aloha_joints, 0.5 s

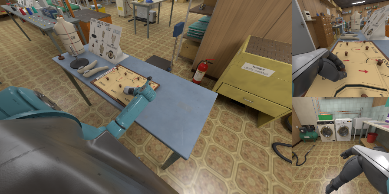R joints -23 0 -18 144 120 97 -58, 294 -311 89, 64 -18 -75, -33 -94 -6, 96, tips 15 -12 123, 21 106 124, 4 106 125. L joints 14 5 -3 103 -48 -101 121, 450 409 41, 48 34 -81, 51 -86 -6, 10, tips 15 -33 125, 22 -59 126, 4 -57 125. Torso joints 314. Base. Head 38 50. Camera 127 47 565, 50 39 -77, 61 -79 0
[0.238, 0.093, -0.057, 1.800, -0.831, -1.763, 2.116, 0.11, 0.015, -0.033, 0.125, 0.022, -0.059, 0.126, 0.004, -0.057, 0.125, -0.400, 0.007, -0.319, 2.517, 2.103, 1.701, -1.015, 1.00, 0.015, -0.012, 0.123, 0.021, 0.106, 0.124, 0.004, 0.106, 0.125, 0.314, 0.000, 0.000, 0.000, 0.657, 0.880]

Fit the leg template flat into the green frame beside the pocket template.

[0.232, 0.082, -0.032, 1.811, -0.795, -1.747, 2.117, 0.00, 0.016, -0.040, 0.123, 0.021, -0.053, 0.124, 0.004, -0.057, 0.125, -0.401, 0.007, -0.319, 2.517, 2.103, 1.700, -1.015, 1.00, 0.015, -0.012, 0.123, 0.021, 0.106, 0.124, 0.004, 0.106, 0.125, 0.314, 0.000, 0.000, 0.000, 0.657, 0.880]
